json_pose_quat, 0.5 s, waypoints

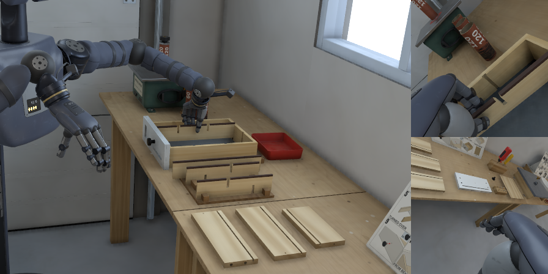R 457 -274 275, 0 0 -100, 100 0 0, 96, tips 15 -12 123, 21 106 124, 4 106 125, -13 107 122, -28 104 102. L 368 600 66, -4 5 -100, 59 -81 -6, 2, tips 15 -38 124, 21 -55 126, 4 -55 125, -12 -53 122, -27 -53 109. Camera 1147 -1306 799, -34 87 -35, 92 39 7
{"right": {"position": [0.457, -0.274, 0.275], "rotation": [0.000, -0.707, -0.707, 0.000], "gripper": 0.096, "thumb": [0.015, -0.012, 0.123], "index": [0.021, 0.106, 0.124], "middle": [0.004, 0.106, 0.125], "ring": [-0.013, 0.107, 0.122], "little": [-0.028, 0.104, 0.102]}, "left": {"position": [0.368, 0.600, 0.066], "rotation": [0.029, -0.951, -0.309, 0.013], "gripper": 0.002, "thumb": [0.015, -0.038, 0.124], "index": [0.021, -0.055, 0.126], "middle": [0.004, -0.055, 0.125], "ring": [-0.012, -0.053, 0.122], "little": [-0.027, -0.053, 0.109]}}

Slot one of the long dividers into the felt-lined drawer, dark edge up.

{"right": {"position": [0.456, -0.274, 0.275], "rotation": [0.000, -0.711, -0.703, 0.000]}, "left": {"position": [0.368, 0.600, 0.054], "gripper": 0.007, "thumb": [0.015, -0.035, 0.125], "index": [0.021, -0.058, 0.126], "middle": [0.004, -0.058, 0.125], "ring": [-0.012, -0.056, 0.122], "little": [-0.027, -0.055, 0.109]}}
